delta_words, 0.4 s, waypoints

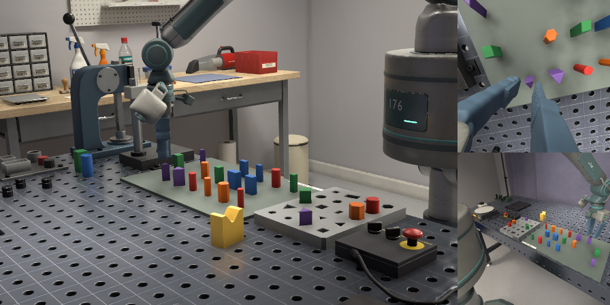R -175 344 1431, 0 100 0, 14 0 -99, 26. Base. Camera 425, -1 24 97, 100 4 0

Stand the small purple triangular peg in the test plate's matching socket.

R down 38 away 3 tipaway 0 B500500500
